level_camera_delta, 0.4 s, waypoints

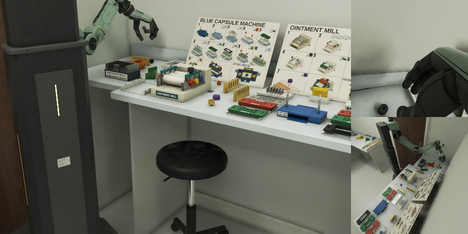R -157 384 2249, 10 98 18, 97 -14 20, 34, tips 19 30 148, 31 82 150, 8 83 150, -14 48 80. Base. Camera 533, 0 35 94, 100 1 0

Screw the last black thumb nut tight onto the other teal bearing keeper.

R519552525482501510501t500500500m500500500r500500500 B500500500
